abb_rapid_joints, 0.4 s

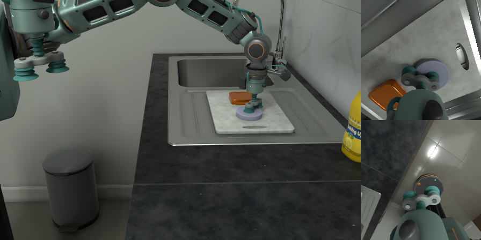R joints 147 -13 44 68 54 -72 -9, 533 24 1164, 0 0 -100, 0 -100 0, 40. L joints 121 34 -45 67 -35 -45 -24, 474 691 880, 1 0 -100, 0 -100 0, 40. Torso joints 622. Camera 1021 -206 1325, -62 66 -42, 73 69 0
T_ROB_R: MoveAbsJ [146.6,-12.7,44.4,68.1,54.2,-71.8,-8.9], vmax, fine, tool0;
T_ROB_R: g_MoveTo 40.0;
T_ROB_L: MoveAbsJ [121.3,33.9,-45.1,67.0,-34.7,-45.0,-23.9], vmax, fine, tool0;
T_ROB_L: g_MoveTo 40.0;
Set_torso [621.5];

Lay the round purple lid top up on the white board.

T_ROB_R: MoveAbsJ [146.6,-12.7,44.4,68.3,54.2,-71.8,-8.9], vmax, fine, tool0;
T_ROB_L: MoveAbsJ [122.9,33.2,-46.1,67.6,-34.8,-45.7,-23.9], vmax, fine, tool0;
